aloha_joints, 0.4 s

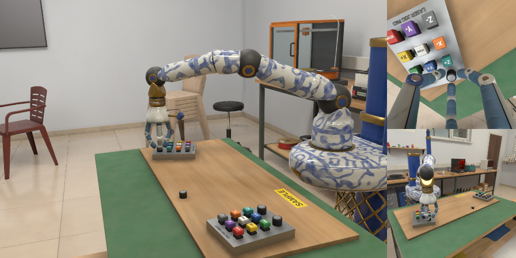R joints 7 60 -31 48 27 77 -51, 654 -202 62, 1 -1 -100, 93 37 1, 27, tips 0 -22 147, 18 11 146, -19 11 147. Torso joints 494. Base. Camera 892 1092 462, -27 -93 -25, -96 28 -4
[0.120, 1.053, -0.535, 0.835, 0.471, 1.336, -0.893, 0.19, 0.000, -0.022, 0.147, 0.018, 0.011, 0.146, -0.019, 0.011, 0.147, 0.494, 0.000, 0.000, 0.000]

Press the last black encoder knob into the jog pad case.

[0.048, 0.986, -0.537, 0.887, 0.450, 1.351, -0.843, 0.19, 0.000, -0.022, 0.146, 0.018, 0.010, 0.146, -0.019, 0.011, 0.147, 0.494, 0.000, 0.000, 0.000]
